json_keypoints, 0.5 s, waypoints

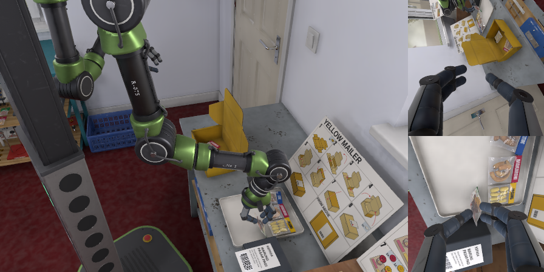R 330 -436 84, 15 -8 -99, 89 -43 17, 12, tips 0 -14 143, 12 15 145, -12 15 145. L 388 235 356, 36 -83 -42, -2 44 -90, 34, tips 0 26 145, 12 -25 147, -12 -25 147. Base. Camera -201 -859 977, 47 62 -63, 79 -62 -3
{"right": {"points": [311.8, -426.5, 201.9, 315.5, -428.7, 80.9, 344.0, -442.4, 86.2], "thumb": [0.0, -14.4, 142.7], "index": [11.5, 14.7, 144.6], "middle": [-11.5, 14.7, 144.9]}, "left": {"points": [344.7, 335.4, 406.3, 387.1, 247.2, 331.9, 388.4, 223.4, 380.5], "thumb": [0.0, 26.2, 145.4], "index": [11.5, -24.9, 146.9], "middle": [-11.5, -25.2, 146.9]}, "base": [0.0, 0.0, 0.000]}

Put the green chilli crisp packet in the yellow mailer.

{"right": {"points": [318.5, -429.0, 205.5, 314.2, -427.4, 83.0, 359.2, -449.1, 91.6], "thumb": [0.0, -24.4, 145.7], "index": [11.5, 23.7, 146.6], "middle": [-11.5, 23.7, 146.9]}, "left": {"points": [344.6, 335.6, 406.2, 387.0, 247.3, 331.7, 388.3, 223.5, 380.4], "thumb": [0.0, 25.9, 145.3], "index": [11.5, -24.4, 146.7], "middle": [-11.5, -24.5, 146.3]}}
